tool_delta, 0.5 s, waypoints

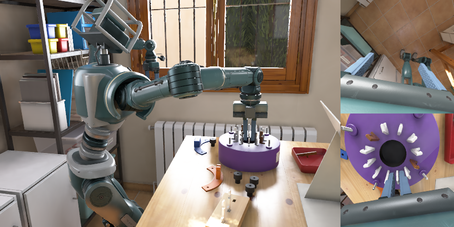R 262 359 957, 0 100 -3, 97 -1 -24, 12. L -111 278 1649, 0 100 0, 48 0 -88, 110. Base. Camera 465, -1 27 96, 100 3 0

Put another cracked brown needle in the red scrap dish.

R501501475500500496500 L500500500 B500500500
